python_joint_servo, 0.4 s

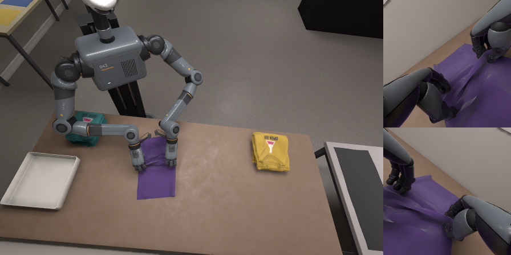R joints 20 36 -62 107 -10 -78 96, 517 -95 18, 14 6 -99, 92 -37 11, 0, tips 17 44 121, 24 58 124, 6 59 124, -13 54 121. L joints 35 44 -66 103 21 -48 52, 557 52 24, 2 -5 -100, -90 44 -4, 41, tips 17 -18 123, 26 -76 124, 6 -76 125, -15 -75 121. Torso joints 701. Base. Camera 908 -82 1085, -39 30 -87, 50 86 7
right.servo_j([0.349, 0.629, -1.080, 1.868, -0.175, -1.364, 1.673])
right.gripper.move(0.000)
right.move_thumb(0.017, 0.044, 0.121)
right.move_index(0.024, 0.058, 0.124)
right.move_middle(0.006, 0.059, 0.124)
right.move_ring(-0.013, 0.054, 0.121)
left.servo_j([0.608, 0.770, -1.153, 1.794, 0.364, -0.830, 0.906])
left.gripper.move(0.041)
left.move_thumb(0.017, -0.018, 0.123)
left.move_index(0.026, -0.076, 0.124)
left.move_middle(0.006, -0.076, 0.125)
left.move_ring(-0.015, -0.075, 0.121)
torso.move(0.701)
base.move(0.000, 0.000, 0.000)

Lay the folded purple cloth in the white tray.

right.servo_j([0.350, 0.628, -1.079, 1.863, -0.173, -1.362, 1.673])
right.move_thumb(0.020, 0.064, 0.111)
right.move_index(0.023, 0.044, 0.118)
right.move_middle(0.006, 0.052, 0.121)
right.move_ring(-0.013, 0.055, 0.121)
left.servo_j([0.598, 0.755, -1.158, 1.764, 0.351, -0.809, 0.903])
left.gripper.move(0.043)
left.move_thumb(0.017, -0.017, 0.123)
left.move_index(0.026, -0.077, 0.124)
left.move_ring(-0.015, -0.077, 0.121)
